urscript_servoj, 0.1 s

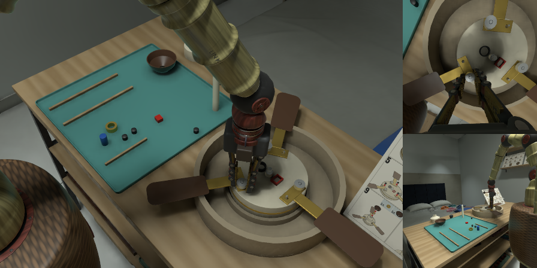R joints 17 18 39 92 0 31 121, 540 -156 95, 0 0 -100, 67 -75 0, 23. Torso joints 254. Base. Camera 135 -542 868, 40 54 -74, 79 -61 -1
servoj([0.3015, 0.3087, 0.6761, 1.6096, 0.0066, 0.5418, 2.1049])
rq_move(210)
set_torso([0.254])
set_base([0.000, 0.000, 0.0000])

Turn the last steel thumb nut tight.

servoj([0.3018, 0.3085, 0.6756, 1.6096, 0.0067, 0.5427, 2.1376])
rq_move(255)
set_base([0.000, 0.000, -0.0002])
